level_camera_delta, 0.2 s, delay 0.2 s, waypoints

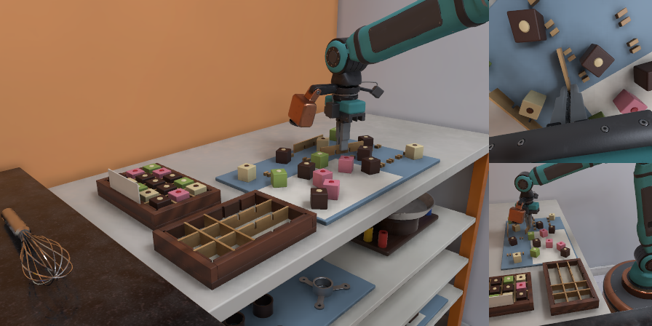R 242 329 1036, 0 100 0, 37 0 -93, 3. Camera 371, -1 34 94, 100 3 0

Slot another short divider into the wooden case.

R475449460500516500497
